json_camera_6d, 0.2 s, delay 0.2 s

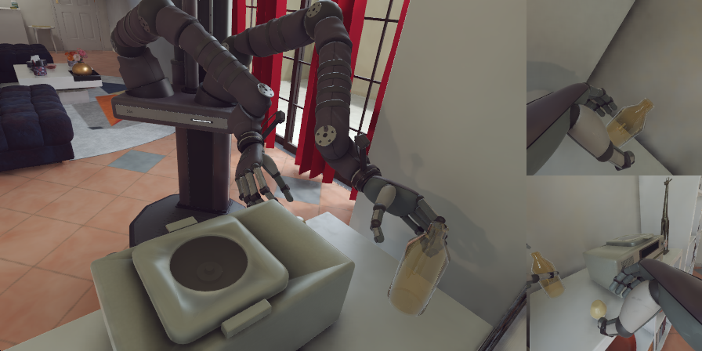R 42 56 666, 56 83 -6, -43 22 -88, 54, tips 15 7 140, 21 76 141, 4 77 140, -12 77 136, -27 80 121. L 255 114 538, -16 72 -68, -99 -14 8, 82, tips 15 6 140, 21 -90 141, 4 -90 141, -12 -91 136, -28 -94 121. Camera 447, 8 -87 -48
{"right": {"position": [0.042, 0.056, 0.666], "rotation": [0.711, -0.518, -0.476, -0.425, 0.223, -0.877], "gripper": 0.054, "thumb": [0.015, 0.007, 0.140], "index": [0.021, 0.076, 0.141], "middle": [0.004, 0.077, 0.140], "ring": [-0.012, 0.077, 0.136], "little": [-0.027, 0.080, 0.121]}, "left": {"position": [0.255, 0.114, 0.538], "rotation": [0.035, -0.679, -0.733, -0.987, -0.139, 0.081], "gripper": 0.082, "thumb": [0.015, 0.006, 0.140], "index": [0.021, -0.090, 0.141], "middle": [0.004, -0.090, 0.141], "ring": [-0.012, -0.091, 0.136], "little": [-0.028, -0.094, 0.121]}}

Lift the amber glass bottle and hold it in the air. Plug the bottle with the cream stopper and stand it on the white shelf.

{"right": {"position": [0.057, 0.080, 0.662], "rotation": [0.711, -0.524, -0.470, -0.424, 0.213, -0.880], "gripper": 0.054, "thumb": [0.015, 0.007, 0.140], "index": [0.021, 0.077, 0.141], "middle": [0.004, 0.077, 0.141], "ring": [-0.012, 0.077, 0.136], "little": [-0.027, 0.080, 0.121]}, "left": {"position": [0.263, 0.162, 0.495], "rotation": [0.061, -0.693, -0.718, -0.996, -0.094, 0.007], "gripper": 0.072, "thumb": [0.015, 0.001, 0.140], "index": [0.021, -0.086, 0.141], "middle": [0.004, -0.085, 0.141], "ring": [-0.012, -0.087, 0.136], "little": [-0.028, -0.089, 0.121]}}
